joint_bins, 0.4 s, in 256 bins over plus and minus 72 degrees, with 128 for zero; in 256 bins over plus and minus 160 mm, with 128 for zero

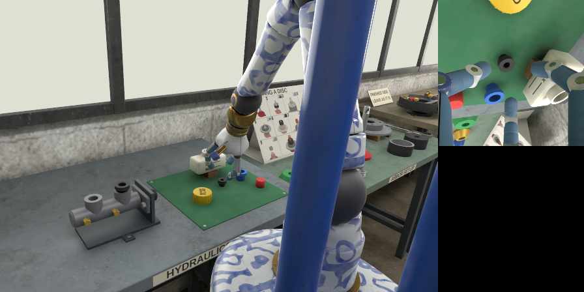R joints 4 12 3 132 -2 12 -4, 488 -8 896, 41 0 -91, 91 9 41, 55, tips 0 -35 147, 30 18 147, -31 18 147. Torso joints 485. Camera -314 388 1315, 84 -39 -37, -40 -91 5

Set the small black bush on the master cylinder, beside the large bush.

129 130 128 127 128 128 127 98 128 128 128 128 128 128 128 128 128 128
